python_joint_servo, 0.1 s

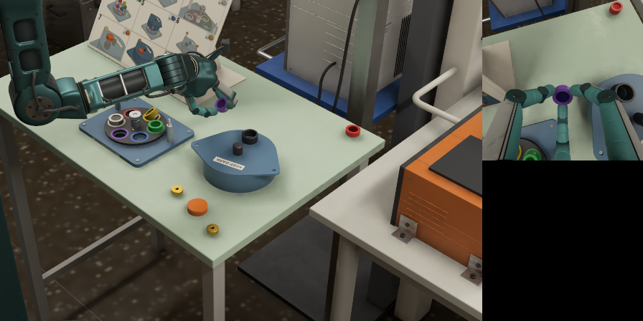R joints 16 -7 105 54 -58 87, 492 -15 967, 56 -1 -83, -50 -80 -33, 29, tips 0 -23 152, 20 11 151, -20 12 152. Torso joints 843. Base. Camera -394 -1253 1979, 48 63 -61, 80 -60 1
arm.servo_j([0.274, -0.130, 1.835, 0.948, -1.015, 1.520])
arm.gripper.move(0.029)
arm.move_thumb(0.000, -0.023, 0.152)
arm.move_index(0.020, 0.011, 0.151)
arm.move_middle(-0.020, 0.012, 0.152)
torso.move(0.843)
base.move(0.000, 0.000, 0.000)

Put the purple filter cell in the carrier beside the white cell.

arm.servo_j([0.282, -0.161, 1.909, 0.951, -1.141, 1.496])
arm.gripper.move(0.014)
arm.move_thumb(0.000, -0.014, 0.149)
arm.move_index(0.009, 0.004, 0.147)
arm.move_middle(-0.008, 0.005, 0.146)
